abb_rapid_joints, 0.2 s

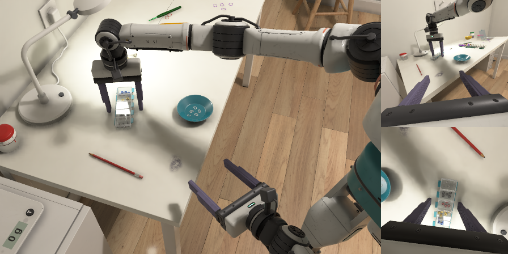R joints 58 56 -37 32 -119 89 -100, 465 -653 758, 1 3 -100, 93 -37 0, 85. L joints 76 -3 -120 89 133 20 129, 362 -296 810, 14 -95 -30, -99 -15 0, 96. Torso joints 294. Camera 609 98 1578, -27 -56 -78, -90 44 0
T_ROB_R: MoveAbsJ [58.3,55.7,-36.9,32.3,-119.1,88.9,-99.7], vmax, fine, tool0;
T_ROB_R: g_MoveTo 84.6;
T_ROB_L: MoveAbsJ [76.4,-2.9,-119.9,88.6,133.1,19.7,129.2], vmax, fine, tool0;
T_ROB_L: g_MoveTo 95.9;
Set_torso [293.7];

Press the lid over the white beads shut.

T_ROB_R: MoveAbsJ [58.4,56.1,-36.9,33.1,-119.0,89.4,-99.3], vmax, fine, tool0;
